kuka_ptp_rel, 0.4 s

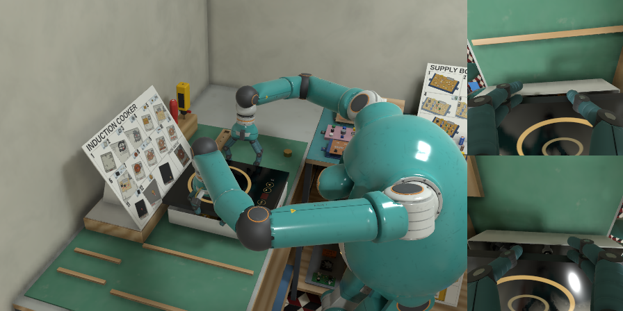R joints 56 72 -34 116 -93 95 62, 418 -270 105, 4 11 -99, -99 16 -2, 70, tips 0 -45 146, 12 43 147, -12 43 147. L joints 93 35 -67 83 -90 90 45, 496 12 110, -3 -9 -100, 93 -38 0, 70, tips 0 43 146, 12 -43 147, -12 -44 147. Torso joints 470. Base. Camera 366 1004 976, 5 -83 -55, -100 -7 1

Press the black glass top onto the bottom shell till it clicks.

R: PTP_REL {A1 -0.54, A2 0.61, A3 0.20, A4 -0.04, A5 0.29, A6 -0.10, A7 -0.55}
R: GRIP(66.8)
L: PTP_REL {A1 0.21, A2 -0.67, A3 -0.11, A4 -0.30, A5 -0.10, A6 -0.05, A7 0.39}
L: GRIP(73.6)
L: SET_thumb({thumb_x 0.0, thumb_y 1.4, thumb_z -0.5})
L: SET_middle({middle_x 0.0, middle_y 1.8, middle_z 0.3})
